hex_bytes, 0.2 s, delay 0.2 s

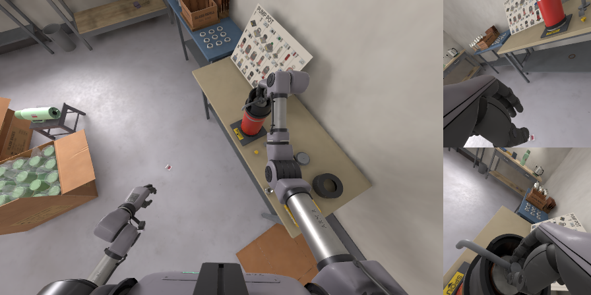R 193 598 478, -4 100 -2, -38 0 93, 14, tips 14 31 124, 21 59 125, 5 60 125, -12 43 56, -28 41 51. L -338 751 23, 0 100 0, -17 0 -98, 26, tips 15 -26 124, 22 -67 125, 5 -68 125, -11 -40 66, -27 -38 60. Base. Camera 924, 0 94 35, 100 0 0

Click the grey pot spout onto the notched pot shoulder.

800800800800800800D368017E77FF80282180380081D800800800800800800800800800800800800800B9E800800800800800800800800800800800800800800800800800800
